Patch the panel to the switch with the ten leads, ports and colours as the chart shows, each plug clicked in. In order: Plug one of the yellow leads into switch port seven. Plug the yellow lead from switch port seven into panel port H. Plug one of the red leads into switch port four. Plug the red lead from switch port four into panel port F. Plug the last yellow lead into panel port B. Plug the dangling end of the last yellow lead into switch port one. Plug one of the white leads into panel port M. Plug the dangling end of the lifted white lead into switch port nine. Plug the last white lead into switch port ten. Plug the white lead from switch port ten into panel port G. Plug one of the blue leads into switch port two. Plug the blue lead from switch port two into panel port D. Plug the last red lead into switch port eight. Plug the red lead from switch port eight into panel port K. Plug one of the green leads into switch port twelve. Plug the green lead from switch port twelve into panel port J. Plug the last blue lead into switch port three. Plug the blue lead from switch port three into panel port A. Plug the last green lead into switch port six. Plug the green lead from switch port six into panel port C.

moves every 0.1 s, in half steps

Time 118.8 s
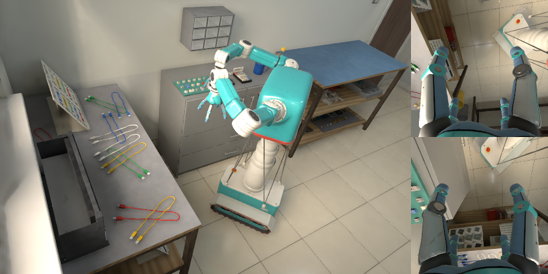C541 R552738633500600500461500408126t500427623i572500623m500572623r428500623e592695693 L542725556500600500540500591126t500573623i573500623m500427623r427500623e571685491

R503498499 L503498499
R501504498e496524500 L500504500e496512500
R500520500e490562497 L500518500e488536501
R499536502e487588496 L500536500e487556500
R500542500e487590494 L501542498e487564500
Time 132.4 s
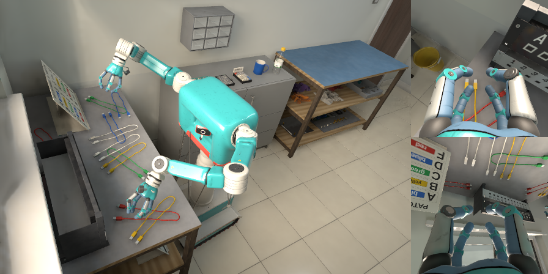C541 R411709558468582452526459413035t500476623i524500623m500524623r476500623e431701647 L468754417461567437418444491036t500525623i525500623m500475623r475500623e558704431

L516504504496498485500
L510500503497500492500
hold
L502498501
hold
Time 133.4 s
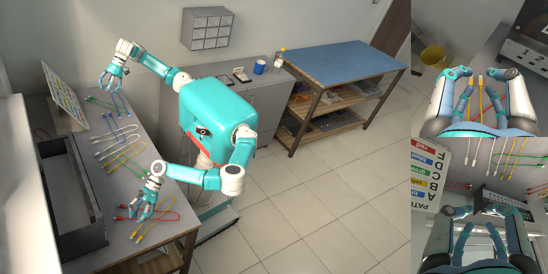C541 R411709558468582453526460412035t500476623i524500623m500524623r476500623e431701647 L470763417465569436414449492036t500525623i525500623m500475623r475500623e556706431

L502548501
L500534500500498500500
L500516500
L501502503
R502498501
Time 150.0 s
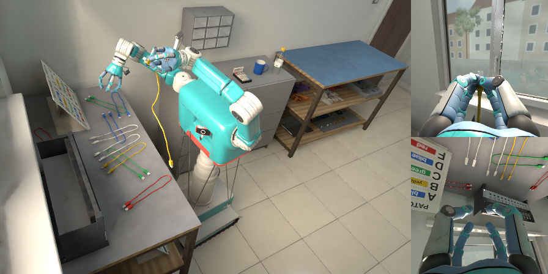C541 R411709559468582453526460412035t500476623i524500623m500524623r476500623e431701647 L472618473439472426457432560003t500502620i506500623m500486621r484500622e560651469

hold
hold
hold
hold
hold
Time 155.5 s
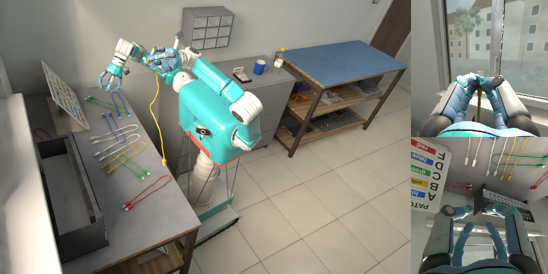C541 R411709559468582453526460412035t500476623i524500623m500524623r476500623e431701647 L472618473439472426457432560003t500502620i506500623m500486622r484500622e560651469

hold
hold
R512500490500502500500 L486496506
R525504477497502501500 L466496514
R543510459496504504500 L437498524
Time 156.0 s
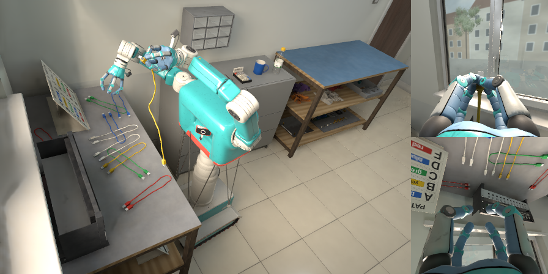C541 R415710555467581452525459412035t500476623i524500623m500524623r476500623e431701645 L467618475439473425457432560003t500502620i506500623m500486622r484500622e557651472

R562514439494504504500 L410498533500502500500
R575516426493504505500 L393498540
R583518418493506505500 L386498544t500485489i472500476m500526482r528500481
R585518419491506504500 L397498540t500483487i469500473m500529479r531500478
R586518418490506506500 L413496535499502502500t500481484i466500468m500531475r533500474
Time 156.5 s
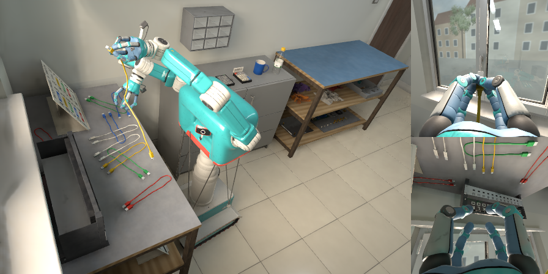C541 R436715534460576449523455414035t500476623i524500623m500524623r476500623e425700624 L438618485439473426458432560003t500502620i506500623m500486622r484500622e533657491

R584520417490506506500 L444496523t500480483i465500466m500533473r535500472
R584518417491504504500 L468496515
R573514420493504505500 L488494505t500482485i468500470m500530476r532500476
R561512423494504504500 Lt500487491i473500479m500524484r526500484
R541506427 L502496501
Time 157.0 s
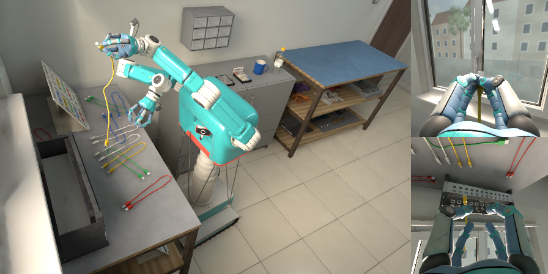C541 R455720512455571446521450416035t500476623i524500623m500524623r476500623e428698594 L432618488438472426458432560003t500502620i506500623m500486622r484500622e525663502

R524500434
R511498452 Lt500486490r526500483
R507498468499500502500
R505498485
hold
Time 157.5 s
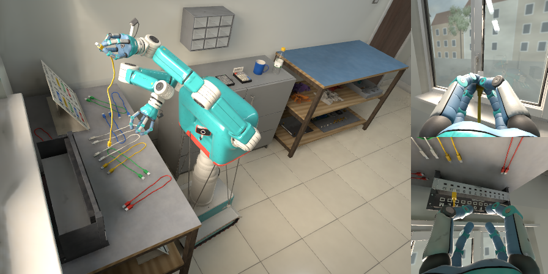C541 R457720502454571446521450416035t500476623i524500623m500524623r476500623e433698582 L431618488438472426458432560003t500502620i506500623m500486622r484500622e525663502

hold
hold
hold
hold
hold
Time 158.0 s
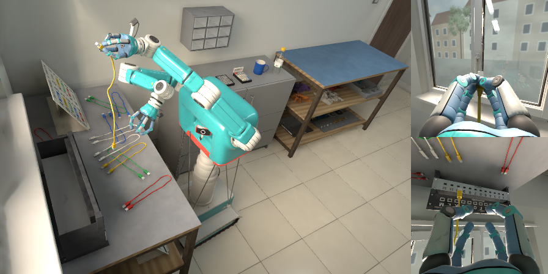C541 R457720502454571446521450416035t500476623i524500623m500524623r476500623e433698583 L431618488438472426458432560003t500502620i506500623m500486622r484500622e525663502

hold
L503496504
hold
hold
L502496501
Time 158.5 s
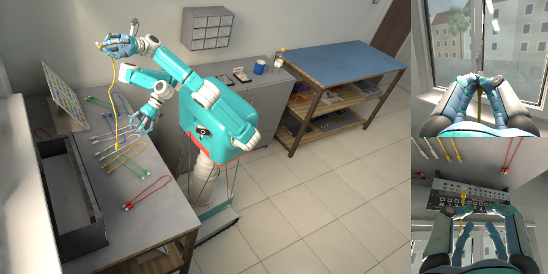C541 R457720502454571446521450416035t500476623i524500623m500524623r476500623e433698583 L431618488438472426458432560003t500502620i506500623m500486622r484500622e525663502

hold
hold
hold
hold
hold
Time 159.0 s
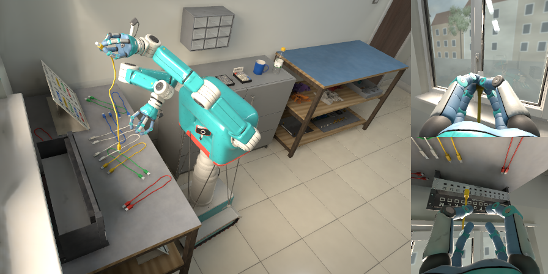C541 R457720502454571446521450416035t500476623i524500623m500524623r476500623e433698583 L431618488438472426458432560003t500502620i506500623m500486622r484500622e525663502

hold
hold
hold
hold
hold
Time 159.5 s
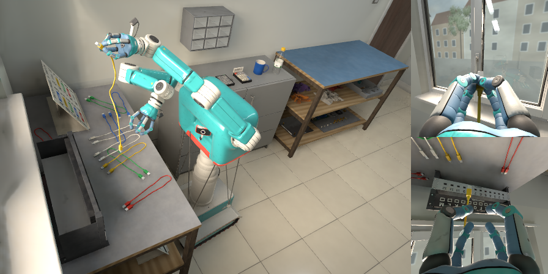C541 R457720502454571446521450416035t500476623i524500623m500524623r476500623e433698583 L431618488438472426458432560003t500502620i506500623m500486622r484500622e525663502

hold
hold
hold
hold
hold
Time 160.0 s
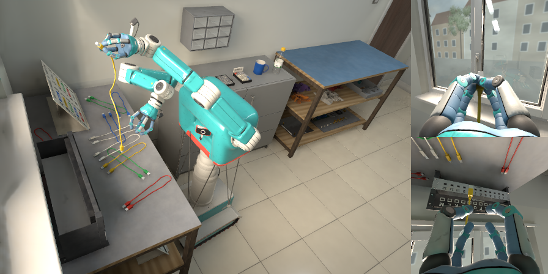C541 R457720502454571446521450416035t500476623i524500623m500524623r476500623e433698583 L431618488438472426458432560003t500502620i506500623m500486622r484500622e525663502

hold
hold
hold
hold
hold
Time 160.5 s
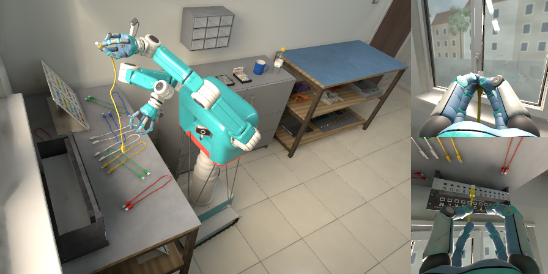C541 R457720502454571446521450416035t500476623i524500623m500524623r476500623e433698583 L431618488438472426458432560003t500502620i506500623m500486622r484500622e525663502

hold
hold
hold
hold
hold
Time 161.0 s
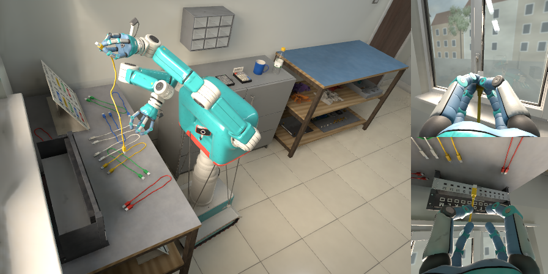C541 R457720502454571446521450416035t500476623i524500623m500524623r476500623e433698583 L431618488438472426458432560003t500502620i506500623m500486622r484500622e525663502

hold
hold
hold
hold
hold
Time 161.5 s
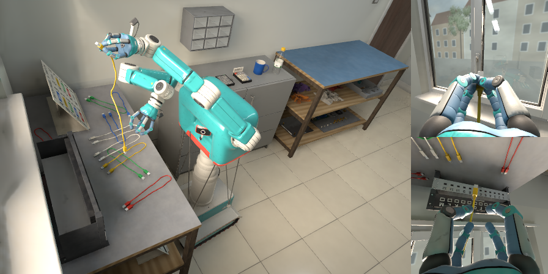C541 R457720502454571446521450416035t500476623i524500623m500524623r476500623e433698583 L431618488438472426458432560003t500502620i506500623m500486622r484500622e525663502

hold
hold
hold
hold
hold
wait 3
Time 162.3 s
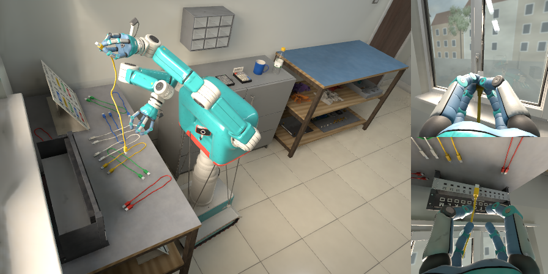C541 R457720502454571446521450416035t500476623i524500623m500524623r476500623e433698583 L431618488438472426458432560003t500502620i506500623m500486622r484500622e525663502

R501508503498500499500e498502504
R501524503497502496500e492512507
R502548505496506494500
R504568506496508491500
R504574506496508489500
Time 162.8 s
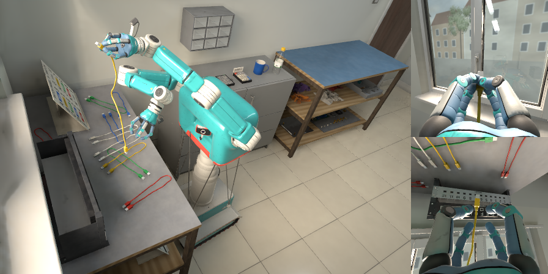C541 R457731503455571446516447417035t500476623i524500623m500524623r476500623e431703583 L431618488438472426458432560003t500502620i506500623m500486622r484500622e525663502

R501566507496506491500
R502546505496504494500
R502528505497504496500
R503512504
hold
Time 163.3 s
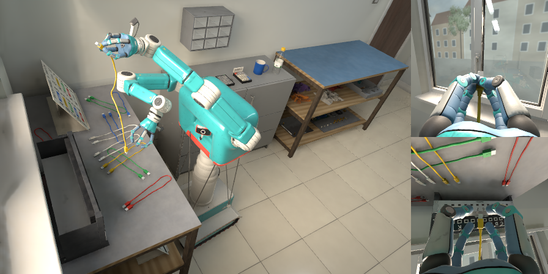C541 R457742504457572446509444418035t500476623i524500623m500524623r476500623e429711584 L431618488438472426458432560003t500502620i506500623m500486622r484500622e525663502

hold
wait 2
R491496487501500498500
R479494474503498495500
R475496470
R474496471502500496500
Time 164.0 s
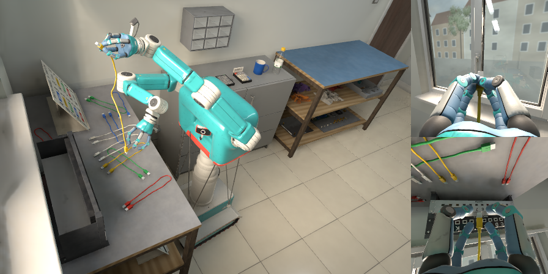C541 R453742499459574447509445417035t500476623i524500623m500524623r476500623e429712583 L431618488438472426458432560003t500502620i506500623m500486622r484500622e525663502

R477496475
R479496479t500504500i497500500m500497500r503500500
R487496487t500505500i496500500m500496500r504500500
R494494495t500505500r504500500
R498492499t500505500i496500500m500496500r504500500
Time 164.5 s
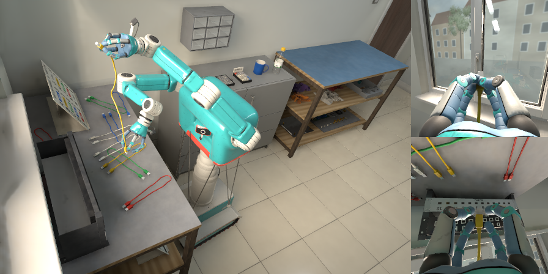C541 R448742494460575447508446417028t500480623i521500623m500521623r479500623e430712582 L431618488438472426458432560003t500502620i506500623m500486622r484500622e525663502

R498494499t500505500i496500500m500496500r504500500
Rt500505500i496500500m500496500r504500500
R502496501t500505500i496500500m500496500r504500500
Rt500505500i496500500m500495500r505500500
Rt500505500i496500500m500501500r499500500
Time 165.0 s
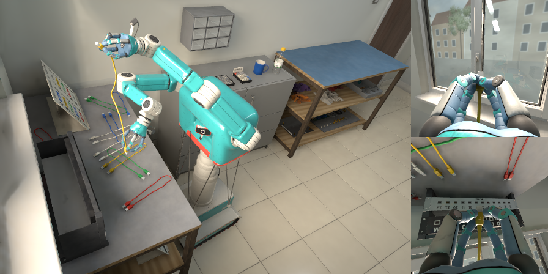C541 R448741494460575447508445417017t500488623i516500623m500518623r482500624e430712582 L431618488438472426458432560003t500502620i506500623m500486622r484500622e525663502

Rt500505500i495500500
Rt500505500i495500500r499500499
Rt500505500i495500500
Rt500505500i495500500
Ri495500500
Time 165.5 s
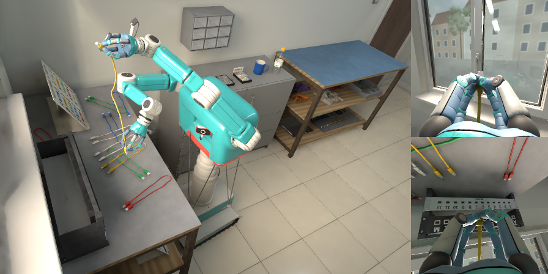C541 R448741494460575447508445417011t500495624i510500623m500519623r481500623e430712582 L431618488438472426458432560003t500502620i506500623m500486622r484500622e525663502

Ri494500500
Ri493500499
Rt500507496i490500495m500492497r507500497
Rt500517488i476500482m500477487r522500488
Rt500526479i466500467m500466475r533500476
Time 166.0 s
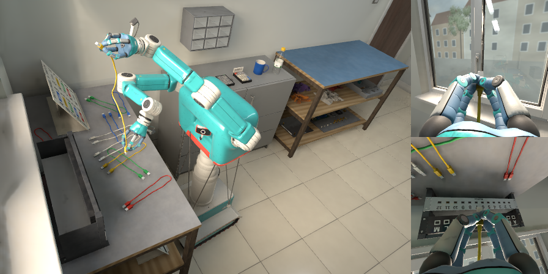C541 R448741494460575447508445417005t500497623i507500624m500516622r484500622e430712582 L431618488438472426458432560003t500502620i506500623m500486622r484500622e525663502

Rt500526478i464500464m500466473r534500473
Ri465500465
Rt500522481i465500466r533500474
hold
hold
hold
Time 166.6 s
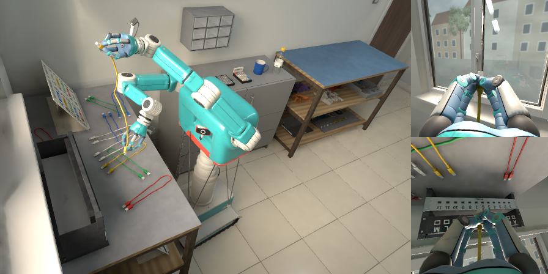C541 R448741494460575447508445417001t500501620i507500623m500516622r485500621e430712582 L431618488438472426458432560003t500502620i506500623m500486622r484500622e525663502

R498498504505492507500 L503514499503502499500
R492498507512482517500 L504534497506502496500
R485500513521468530500 L505564494509504491500
R478500518530454542500e496468522 L504594491513506488500e519496436
R471502522538446550500e496462525 L507614486515508487500t500485489i472500476m500526482r528500481e516502432
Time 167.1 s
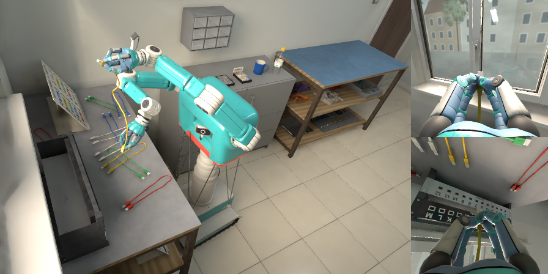C541 R444742497455573449544468416001t500501620i507500623m500516622r485500621e429708585 L432635486434482427456430557003t500502620i506500623m500486622r484500622e528662491

R471500522541444552500 L507620486516508486500t500483487i469500472m500529479r531500478e510512436
R471502523545442554500 L504624487514508485500t500481484i466500468m500531475r533500474
R471500523546444552500 L504620487516508486500t500480483i465500466m500533473r535500472
R471502523547444553500 L506622487517508484500t500482485i468500470m500530477r532500476
R471502523548444551500 L506622487516508486500t500481485i467500469m500531475r533500475
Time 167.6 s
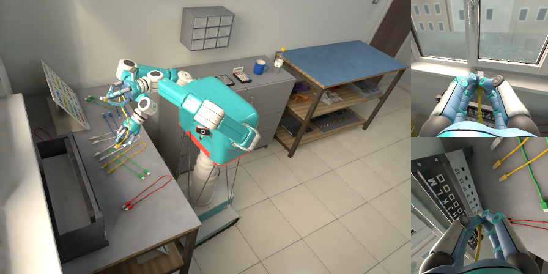C541 R435743503446569452582531452001t500501620i507500623m500516622r485500621e429699591 L433670482427502432451429550003t500502620i506500623m500486622r484500622e529668475

R471502523551446550500 L506622487516508486500t500486489i472500477m500525482r527500482
R471500523553446551500 L504624487516508486500t500487491i473500479m500524484r526500484
R473500522554446549500 L505622485516508486500
R471502523555448547500 L505622485516506486500e493542465
R471502523556448548500 L505622485517506484500r526500483
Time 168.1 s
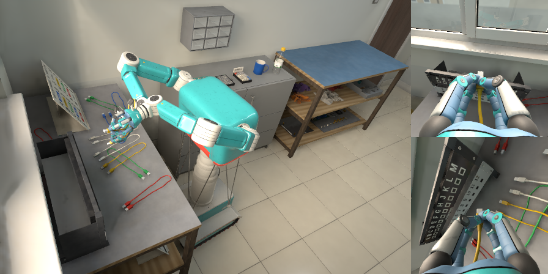C541 R426744509438565457564574519001t500501620i507500623m500516622r485500621e430692596 L434705478424522439445428543003t500502620i506500623m500486622r484500622e527679463

R473502522557448546500e511470510 L504620487515508483500
R471502523560450546500e513466509 L504622487514508485500
R471500523561452544500e512472508 L504622487516508486500
R474500521555458538500e508480506 L504622487516508486500
R478502518547464532500e509480504 L505622485516508486500
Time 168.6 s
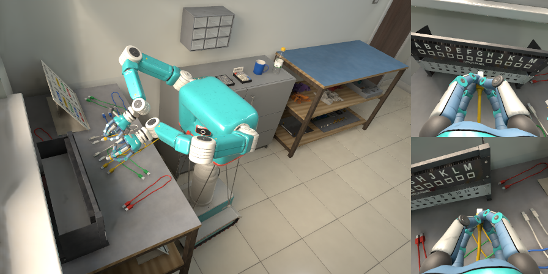C541 R418745515431561461513564576001t500501620i507500623m500516622r485500621e432685599 L435740475424541450438431537003t500502620i506500623m500486622r484500622e526694454

R485500513535474524500e506486501 L504620484516508486500
R492498507521484515500 L501614485515508487500
L491598482513506488500
L479574479509504491500
R501496503500500500500 L464546473
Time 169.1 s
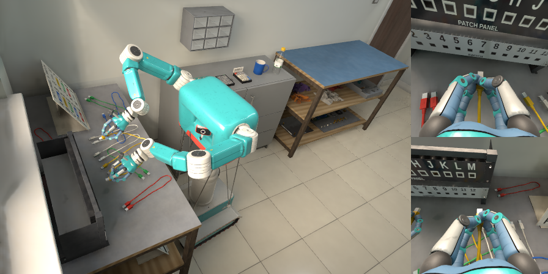C541 R416746516429559462499553585001t500501620i507500623m500516622r485500621e433683599 L432767469427554459433434533003t500502620i506500623m500486622r484500622e525710450

L455520473503502499500
L461508476
R502498501 L472502484t500484488i470500474m500527480r529500480
L487498491t500485489i471500476m500526482r528500481
Lt500487490i473500478m500524483r526500483
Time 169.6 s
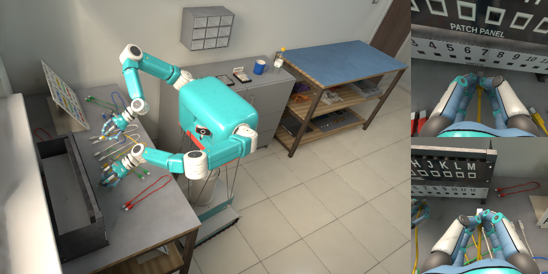C541 R416746516429559462499553585001t500501620i507500623m500516622r485500621e433683599 L424770464427555460433434533003t500502620i506500623m500486622r484500622e522714452

L501496503
hold
hold
hold
hold
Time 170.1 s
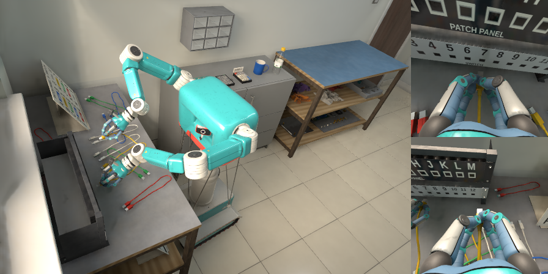C541 R416746516429559462499553585001t500501620i507500623m500516622r485500621e433683599 L424770465427555460433434533003t500502620i506500623m500486622r484500622e522714452

hold
hold
hold
L495500497495500502500
L487500496488502501500
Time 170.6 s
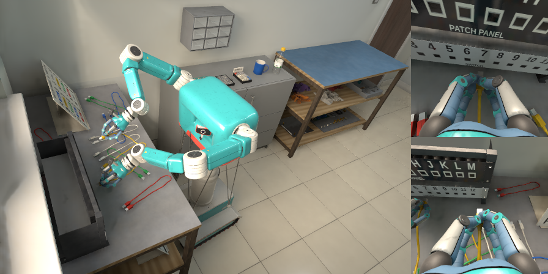C541 R416746516429559462499553585001t500501620i507500623m500516622r485500621e433683599 L423770464426553459433434534003t500502620i506500623m500486622r484500622e521714453

L482502496487502503500
L483500494489502504500
L486500493493502501500
L487496491
L487496494
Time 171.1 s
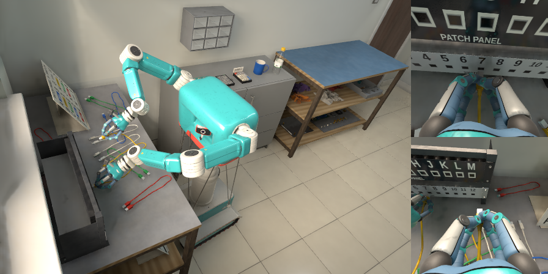C541 R416746516429559462499553585001t500501620i507500623m500516622r485500621e433683599 L418771462425550456434436540003t500502620i506500623m500486622r484500622e519716456

L489496495m500524484
L489498495
L492496494
L495496497
L495496497
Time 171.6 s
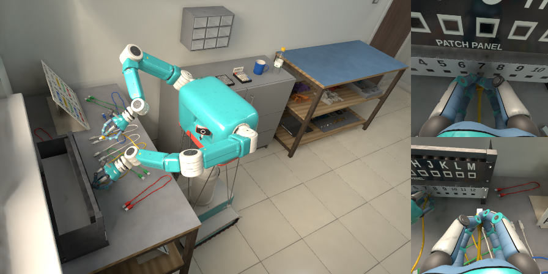C541 R416746516429559462499553585001t500501620i507500623m500516622r485500621e433683599 L416771461425550456434436540003t500502620i506500623m500486622r484500622e518717457

L495496497t500485489i472500476m500526482r527500481
Lt500483487i469500472m500529478r530500478
Lt500481484i466500468m500532475r533500474
Lt500480483i465500466m500533473r534500473
hold
L497496496
L496498496
L492498494
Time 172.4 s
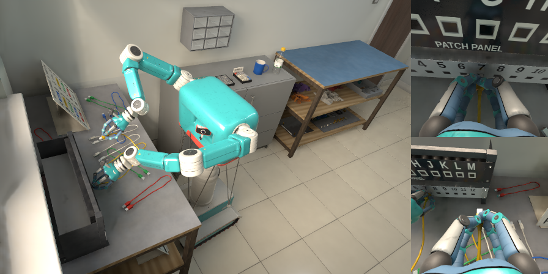C541 R416746516429559462499553585001t500501620i507500623m500516622r485500621e433683599 L415771460425550456434436540003t500502620i506500623m500486622r484500622e517717458

L491498496
L490498493
L487498491
L485500490
L483500489
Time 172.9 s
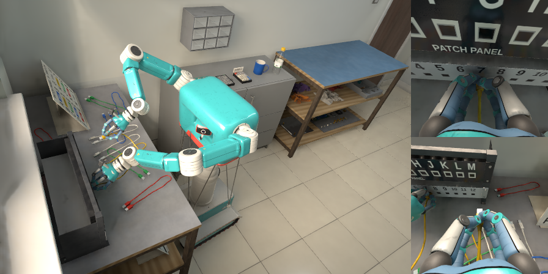C541 R416746517429559462499553585001t500501620i507500623m500516622r485500621e433683599 L413771460425550456434436540002t500501619i506500623m500486622r484500622e516718459

L487500491
L485500490
L487500491
L488500492t500481484
L494500495
